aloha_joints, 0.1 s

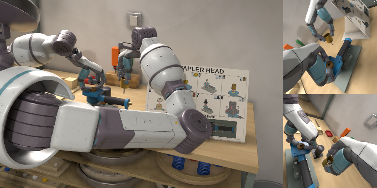R joints 104 35 -47 104 75 -83 6, 766 -43 165, 1 5 -100, 61 79 4, 32, tips 23 30 153, 34 81 155, 9 83 155. L joints 111 46 -64 126 61 -84 50, 665 67 109, -1 0 -100, -91 41 1, 11, tips 24 -36 132, 26 -80 135, 8 -54 86. Torso joints 287. Base. Camera -325 -712 594, 82 44 -37, 49 -87 6
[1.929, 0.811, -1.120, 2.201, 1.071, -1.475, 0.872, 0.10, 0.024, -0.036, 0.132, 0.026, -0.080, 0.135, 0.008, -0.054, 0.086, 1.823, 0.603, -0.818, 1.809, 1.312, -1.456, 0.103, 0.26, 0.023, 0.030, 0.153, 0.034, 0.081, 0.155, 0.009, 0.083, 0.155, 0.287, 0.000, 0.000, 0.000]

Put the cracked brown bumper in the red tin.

[1.936, 0.807, -1.117, 2.199, 1.079, -1.481, 0.870, 0.00, 0.026, -0.051, 0.126, 0.029, -0.064, 0.128, 0.009, -0.054, 0.082, 1.823, 0.604, -0.817, 1.811, 1.312, -1.456, 0.104, 0.14, 0.025, 0.050, 0.148, 0.032, 0.070, 0.152, 0.009, 0.075, 0.152, 0.287, 0.000, 0.000, 0.000]
